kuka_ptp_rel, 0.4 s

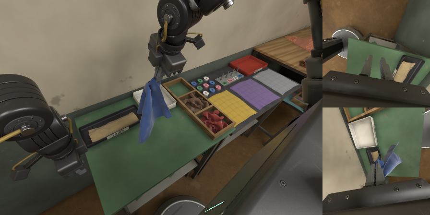R joints 140 9 -108 114 -66 23 109, 470 -62 337, 33 -1 -94, -94 7 -33, 2. L joints 116 38 -116 127 -70 11 84, 434 258 150, 0 0 -100, 100 -3 0, 22. Torso joints 754. Base. Camera 161 175 615, 52 -43 -74, -60 -80 5

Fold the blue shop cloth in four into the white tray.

R: PTP_REL {A1 -3.15, A2 -9.25, A3 2.29, A4 -7.34, A5 0.22, A6 2.28, A7 2.99}
R: GRIP(3.1)
L: PTP_REL {A1 2.30, A2 4.66, A3 -0.47, A4 3.24, A5 -1.46, A6 0.76, A7 -1.57}
